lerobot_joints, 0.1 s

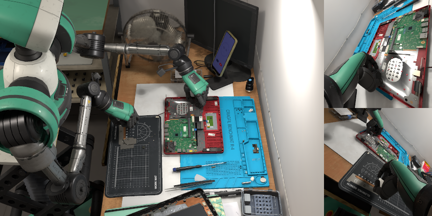R joints 20 3 -73 119 -24 -107 63, 281 108 50, -1 1 -100, 100 3 -1, 1, tips 18 35 106, 18 58 107, 6 44 74, -10 40 66, -21 39 59. L joints 30 42 -25 90 66 -63 -35, 540 238 7, 1 0 -100, -67 75 -1, 2, tips 17 -35 106, 18 -59 108, 6 -44 74, -10 -40 66, -22 -39 60. Torso joints 226. Base. Camera 446 -1099 1246, -2 73 -68, 100 -3 -6
{"right_j1.pos": 20.2, "right_j2.pos": 2.5, "right_j3.pos": -73.5, "right_j4.pos": 119.3, "right_j5.pos": -23.5, "right_j6.pos": -106.7, "right_j7.pos": 63.5, "right_grip.pos": 1, "right_thumb_x.pos": 17.7, "right_thumb_y.pos": 35.0, "right_thumb_z.pos": 105.9, "right_index_x.pos": 18.4, "right_index_y.pos": 58.0, "right_index_z.pos": 107.3, "right_middle_x.pos": 6.0, "right_middle_y.pos": 43.7, "right_middle_z.pos": 73.5, "right_ring_x.pos": -9.9, "right_ring_y.pos": 40.4, "right_ring_z.pos": 65.7, "right_little_x.pos": -21.2, "right_little_y.pos": 39.3, "right_little_z.pos": 59.3, "left_j1.pos": 30.5, "left_j2.pos": 42.0, "left_j3.pos": -24.5, "left_j4.pos": 89.8, "left_j5.pos": 66.4, "left_j6.pos": -62.7, "left_j7.pos": -34.6, "left_grip.pos": 2, "left_thumb_x.pos": 17.3, "left_thumb_y.pos": -34.6, "left_thumb_z.pos": 106.4, "left_index_x.pos": 18.2, "left_index_y.pos": -59.1, "left_index_z.pos": 107.8, "left_middle_x.pos": 6.5, "left_middle_y.pos": -43.7, "left_middle_z.pos": 74.1, "left_ring_x.pos": -9.8, "left_ring_y.pos": -40.2, "left_ring_z.pos": 65.8, "left_little_x.pos": -21.5, "left_little_y.pos": -38.9, "left_little_z.pos": 59.5, "t1.pos": 226.1, "forward.pos": 0.0, "left.pos": 0.0, "turn_left.pos": 0.0}

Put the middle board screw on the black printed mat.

{"right_j1.pos": 23.6, "right_j2.pos": 7.0, "right_j3.pos": -69.1, "right_j4.pos": 122.9, "right_j5.pos": -13.5, "right_j6.pos": -100.4, "right_j7.pos": 52.7, "right_grip.pos": 1, "right_thumb_x.pos": 17.7, "right_thumb_y.pos": 35.0, "right_thumb_z.pos": 104.9, "right_index_x.pos": 18.6, "right_index_y.pos": 57.8, "right_index_z.pos": 107.8, "right_middle_x.pos": 5.7, "right_middle_y.pos": 44.0, "right_middle_z.pos": 74.1, "right_ring_x.pos": -10.0, "right_ring_y.pos": 40.6, "right_ring_z.pos": 66.1, "right_little_x.pos": -21.1, "right_little_y.pos": 39.3, "right_little_z.pos": 59.6, "left_j1.pos": 30.5, "left_j2.pos": 41.8, "left_j3.pos": -24.8, "left_j4.pos": 89.2, "left_j5.pos": 66.1, "left_j6.pos": -62.7, "left_j7.pos": -34.7, "left_grip.pos": 3, "left_thumb_x.pos": 17.4, "left_thumb_y.pos": -34.7, "left_thumb_z.pos": 106.4, "left_index_x.pos": 17.3, "left_index_y.pos": -61.6, "left_index_z.pos": 110.0, "left_middle_x.pos": 6.3, "left_middle_y.pos": -43.4, "left_middle_z.pos": 73.8, "left_ring_x.pos": -9.8, "left_ring_y.pos": -40.2, "left_ring_z.pos": 66.0, "left_little_x.pos": -21.3, "left_little_y.pos": -38.9, "left_little_z.pos": 59.6, "t1.pos": 225.9, "forward.pos": 0.0, "left.pos": 0.0, "turn_left.pos": 0.0}
